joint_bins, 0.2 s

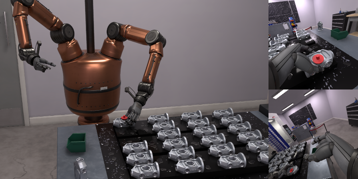R joints 41 27 3 131 -71 -61 85, 456 -239 286, 40 89 -23, 91 -41 1, 26, tips 13 12 105, 13 66 106, 5 37 62, -9 34 55. L joints 33 75 22 83 -75 -17 49, 601 115 23, 7 -64 -76, -99 1 -11, 49, tips 13 -7 105, 17 -68 105, 3 -68 105, -10 -68 102. Torso joints 308. Camera 2151 -170 747, -92 20 -33, 21 98 1

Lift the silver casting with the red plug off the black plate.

108 138 135 125 149 146 104 56 128 137 126 128 118 126 128 128 128 128 128 127 128 124 128 132 131 129 127 108 128 128 128 128 128 128 128 128 128 128 128 128 128
